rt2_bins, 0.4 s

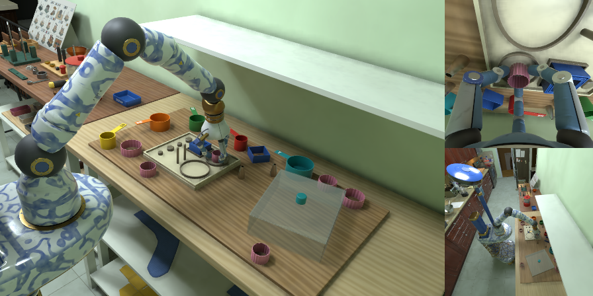R 575 -105 909, 18 2 -98, 36 93 9, 37, tips 0 -27 146, 23 13 146, -22 12 146. Base. Camera -218 -804 1585, 65 55 -52, 68 -73 6

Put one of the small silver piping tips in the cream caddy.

0 128 128 142 128 128 128 176 128 126 128 130 129 128 126 129 128 128 128 128
